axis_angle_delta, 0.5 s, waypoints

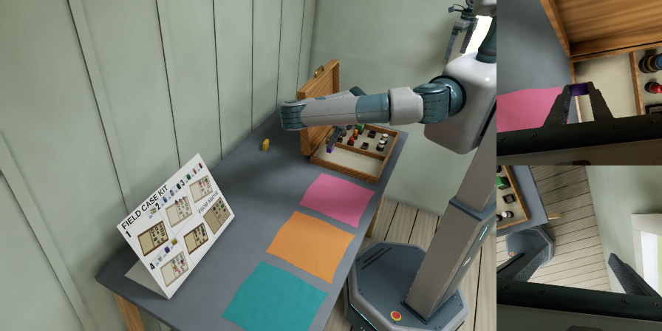R 404 -565 401, 0 0 -100, 0 -100 0, 128. L 464 191 128, 24 11 -96, 38 -92 0, 35. Base. Camera -423 1299 1045, 64 -47 -61, -59 -81 0

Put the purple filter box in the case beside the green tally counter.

right position: 0.0 0.0 0.0; rotation: -0.08 -0.96 -0.25 0.1
left position: 1.3 -21.7 0.3; rotation: -0.25 -0.20 -0.95 1.3; gripper: 3.0
base: 0.0 0.0 0.0
